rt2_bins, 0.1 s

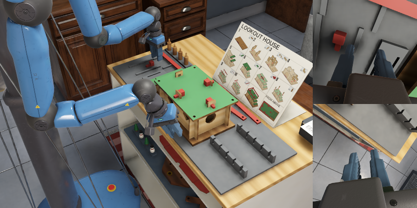R 432 -145 181, 42 9 -90, 90 -19 40, 20. L 348 479 90, 5 -1 -100, 65 -76 4, 35. Base. Camera 430 -1030 1063, -5 76 -65, 100 3 -5

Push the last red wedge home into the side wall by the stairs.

0 128 128 128 128 128 128 202 122 137 122 129 131 120 160 128 128 128
